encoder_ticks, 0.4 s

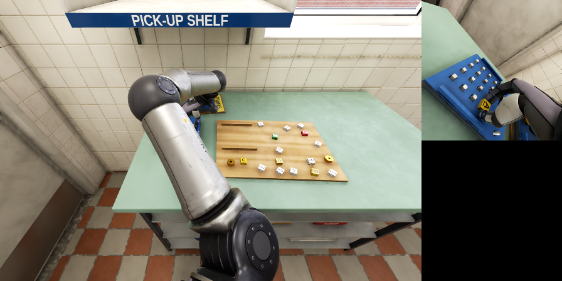R joints 126 20 -78 87 86 -89 -122, 358 -519 45, 0 0 -100, 94 34 0, 21, tips 12 22 104, 20 55 105, 5 57 105, -8 36 46. Torso joints 588. Base. Head -67 45. Camera 82 -77 464, 28 -65 -70, -92 -39 0
3479,2273,1162,3038,3022,1035,655,21,12,22,104,20,55,105,5,57,105,-8,36,46,588,0,0,2048,1286,2555

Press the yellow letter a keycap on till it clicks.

3492,2268,1149,3031,3011,1024,670,30,12,18,104,20,60,105,5,61,105,-8,34,53,588,0,0,2048,1287,2555
